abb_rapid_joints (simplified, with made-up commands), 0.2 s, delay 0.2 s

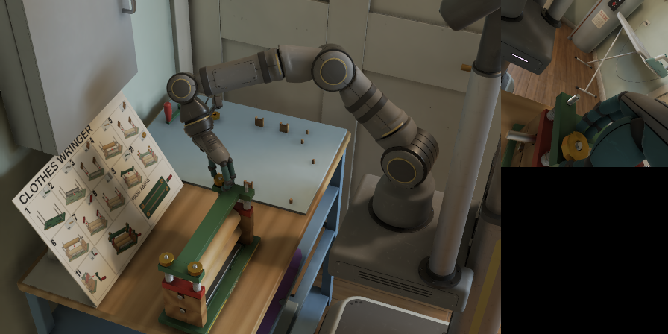R joints 7 40 36 69 10 98 -122, 433 175 189, -1 1 -100, -85 53 1, 37, tips 12 14 105, 18 64 105, 4 64 105. Torso joints 428. Base. Camera -86 1260 1249, 29 -70 -65, -93 -37 -1
MoveAbsJ [6.8,39.8,35.5,69.5,9.7,97.6,-122.1], v10, fine, tool0;
g_MoveTo 36.9;
Set_thumb [12.4,14.4,104.8];
Set_index [18.0,63.8,105.4];
Set_middle [3.7,64.1,105.0];
Set_torso [428.2];
Set_base [0.0,0.0,0.0];

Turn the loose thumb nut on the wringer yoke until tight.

MoveAbsJ [6.4,40.5,35.7,68.5,8.7,98.7,-122.9], v20, fine, tool0;
g_MoveTo 32.6;
Set_thumb [12.4,18.4,104.8];
Set_index [18.0,60.8,105.4];
Set_middle [3.7,61.1,105.0];
Set_base [0.0,-0.2,0.0];
